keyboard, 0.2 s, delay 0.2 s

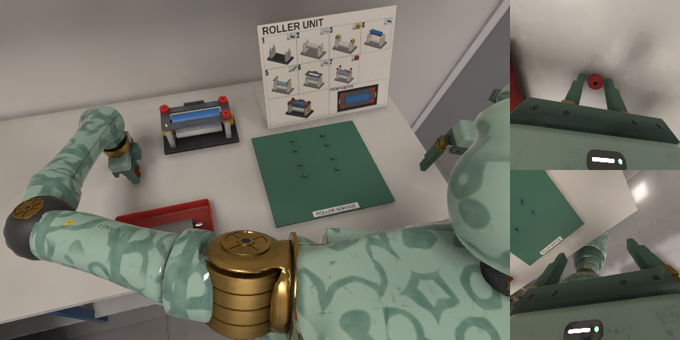R 426 517 325, 0 100 0, 99 0 -16, 110. L -340 708 426, 1 100 -1, -22 1 97, 37. Base. Camera 1584, 0 85 53, 100 0 0

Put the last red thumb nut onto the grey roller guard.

L> x37
